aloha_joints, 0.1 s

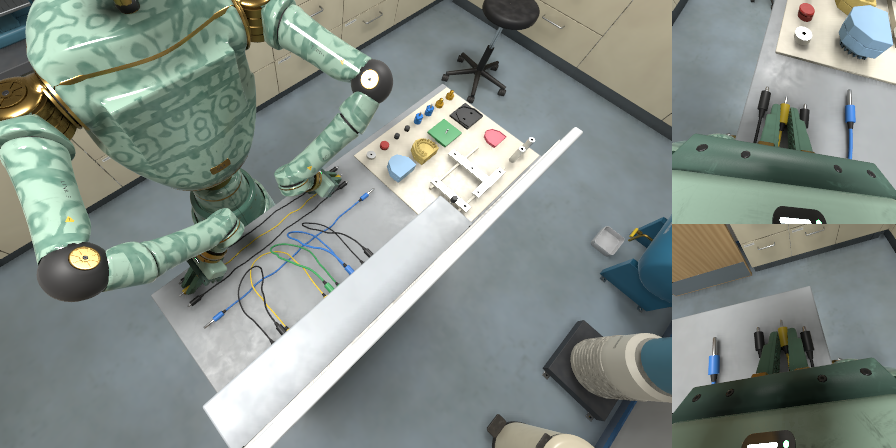R joints 93 18 -133 111 117 -119 50, 340 -249 19, 1 -72 -69, -100 -1 -1, 12. L joints 90 21 -130 112 117 -124 52, 337 254 17, 0 72 -70, 100 1 1, 12. Torso joints 367. Base. Camera 718 -127 855, -29 31 -91, 67 75 4
[1.570, 0.372, -2.262, 1.955, 2.036, -2.167, 0.916, 0.11, 1.620, 0.308, -2.321, 1.940, 2.039, -2.085, 0.873, 0.11, 0.367, 0.000, 0.000, 0.000]

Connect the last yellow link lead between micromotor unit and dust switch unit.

[1.625, 0.360, -2.262, 1.997, 2.078, -2.178, 0.920, 0.00, 1.673, 0.288, -2.316, 1.981, 2.083, -2.096, 0.881, 0.00, 0.367, 0.000, 0.000, 0.000]
